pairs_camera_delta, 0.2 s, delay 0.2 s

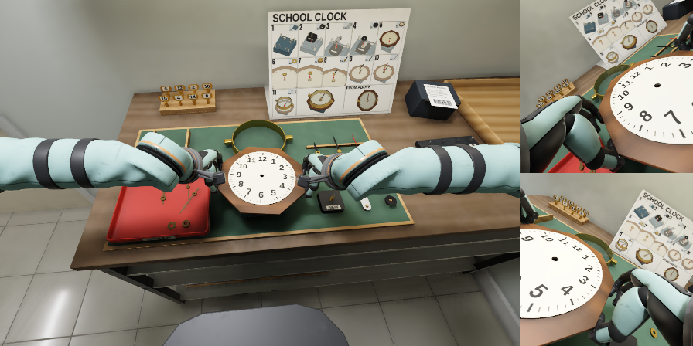R 99 23 525, -27 59 76, 4 -78 62, 18, tips 13 18 91, 14 61 92, 5 36 62. L -91 16 528, 24 61 75, -4 78 -62, 18, tips 14 -18 90, 14 -61 91, 5 -36 62. Base. Head -5 46. Camera 521, 1 -58 -81

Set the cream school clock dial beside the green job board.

R: position x=-16 y=-8 z=+4 rotation rx=+0.0 ry=+0.0 rz=-0.1 grip=-1 thumb thumb_x=+2 thumb_y=+0 thumb_z=+0 index index_x=+0 index_y=-1 index_z=-1 middle middle_x=+1 middle_y=+0 middle_z=+0 | L: position x=-13 y=-7 z=+4 rotation rx=+0.0 ry=-0.1 rz=+0.1 grip=+1 thumb thumb_x=+3 thumb_y=+0 thumb_z=+0 index index_x=+0 index_y=+0 index_z=+0 middle middle_x=+0 middle_y=+0 middle_z=-1 | base forward=+0 left=+0 turn_left=+0.0
